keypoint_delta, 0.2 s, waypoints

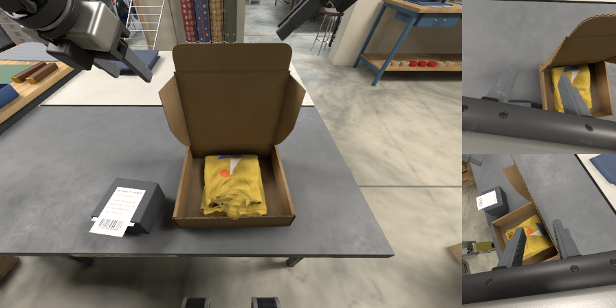R 102 96 406, -67 73 13, 24 4 97, 41. L -189 149 339, 15 82 56, 96 0 -27, 60. Base. Head 0 48. Camera 481, 0 74 67, 100 0 0

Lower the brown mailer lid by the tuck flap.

R491495519503497477486496480 L500500500 B500500500
